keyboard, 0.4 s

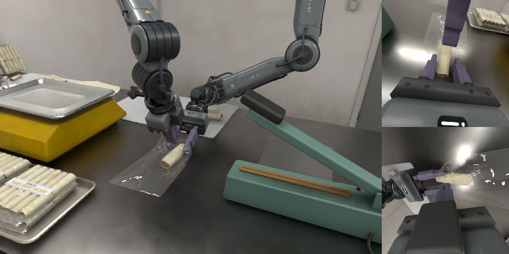R -45 361 685, 17 90 40, -37 43 -82, 2. L -32 405 713, -37 44 -82, -91 0 41, 41. Base. Camera 433, 0 43 90, 100 -1 0

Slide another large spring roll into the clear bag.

R> x2 L> d16 r18 w32 i1 e2 z3
